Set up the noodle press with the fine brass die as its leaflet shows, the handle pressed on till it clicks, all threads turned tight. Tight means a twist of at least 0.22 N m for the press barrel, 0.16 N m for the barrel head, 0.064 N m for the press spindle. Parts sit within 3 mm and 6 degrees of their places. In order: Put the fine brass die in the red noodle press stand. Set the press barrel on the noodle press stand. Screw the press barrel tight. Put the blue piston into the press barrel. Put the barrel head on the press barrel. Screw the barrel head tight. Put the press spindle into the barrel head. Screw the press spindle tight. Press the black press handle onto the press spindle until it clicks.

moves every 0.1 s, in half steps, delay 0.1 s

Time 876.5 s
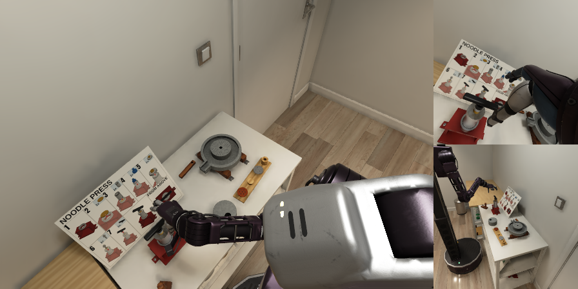C554 R439699325463592509440468573081t513490603i520589604m506589605r492534555l482533549e534687315

hold
hold
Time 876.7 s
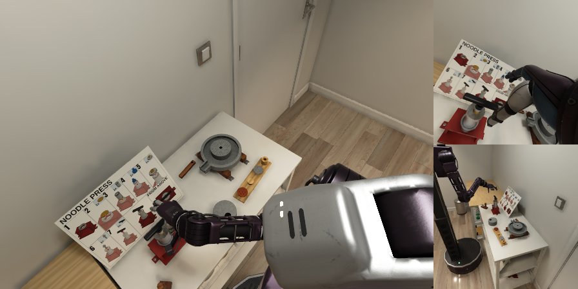C554 R439699325463592509440468573081t513490603i520589604m506589605r492534555l482533549e534687315

done
